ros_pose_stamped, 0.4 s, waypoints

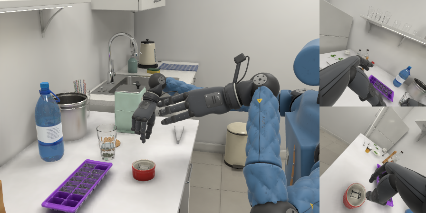R 670 -35 156, 4 9 -99, 29 95 10, 14, tips 17 25 123, 25 67 125, 6 44 75, -13 40 67. L 504 227 384, 61 -62 -49, -73 -69 -3, 96, tips 17 13 122, 29 -106 124, 6 -107 125, -18 -107 121. Camera 401 1043 670, 18 -93 -33, -98 -20 1
right_pose: {position: {x: 0.6697, y: -0.0354, z: 0.1559}, orientation: {x: 0.147, y: 0.988, z: 0.049, w: 0.014}}
right_gripper: {position: 0.0136}
right_thumb: {thumb_x: 0.0170, thumb_y: 0.0252, thumb_z: 0.1235}
right_index: {index_x: 0.0253, index_y: 0.0669, index_z: 0.1246}
right_middle: {middle_x: 0.0056, middle_y: 0.0437, middle_z: 0.0749}
right_ring: {ring_x: -0.0131, ring_y: 0.0403, ring_z: 0.0668}
left_pose: {position: {x: 0.5042, y: 0.2270, z: 0.3837}, orientation: {x: 0.791, y: -0.348, z: 0.467, w: 0.188}}
left_gripper: {position: 0.0960}
left_thumb: {thumb_x: 0.0168, thumb_y: 0.0126, thumb_z: 0.1220}
left_index: {index_x: 0.0291, index_y: -0.1059, index_z: 0.1235}
left_middle: {middle_x: 0.0056, middle_y: -0.1069, middle_z: 0.1246}
left_ring: {ring_x: -0.0180, ring_y: -0.1070, ring_z: 0.1210}

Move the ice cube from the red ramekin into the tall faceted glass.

right_pose: {position: {x: 0.6803, y: -0.0189, z: 0.1015}, orientation: {x: 0.095, y: 0.995, z: 0.014, w: 0.028}}
right_gripper: {position: 0.0135}
right_thumb: {thumb_x: 0.0171, thumb_y: 0.0249, thumb_z: 0.1234}
right_index: {index_x: 0.0252, index_y: 0.0672, index_z: 0.1246}
right_middle: {middle_x: 0.0056, middle_y: 0.0440, middle_z: 0.0746}
right_ring: {ring_x: -0.0131, ring_y: 0.0403, ring_z: 0.0669}
left_pose: {position: {x: 0.5042, y: 0.2273, z: 0.3836}, orientation: {x: 0.791, y: -0.348, z: 0.467, w: 0.188}}
